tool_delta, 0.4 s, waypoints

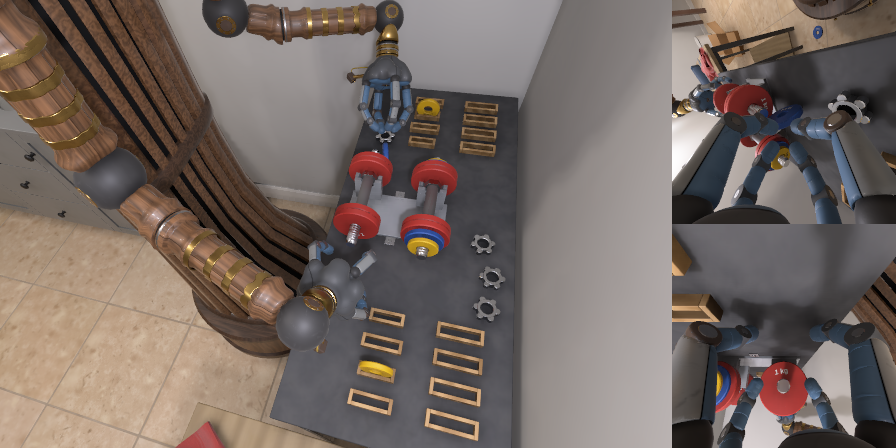R -53 768 365, 18 74 64, -55 -47 69, 102, tips 0 -61 179, 61 0 179, 0 61 179, -61 0 179. L 68 724 775, -7 62 -78, -32 73 61, 30, tips 0 27 177, 25 0 175, 0 -23 176, -25 0 176. Base. Camera 1621, -8 84 54, 100 9 0

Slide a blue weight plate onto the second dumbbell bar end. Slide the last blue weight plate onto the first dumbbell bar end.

R500500500500500500501t500500499i500500500m500500500r500501500 L503500507509499450512t500504502i506500503m500492503r493500503 B500500500
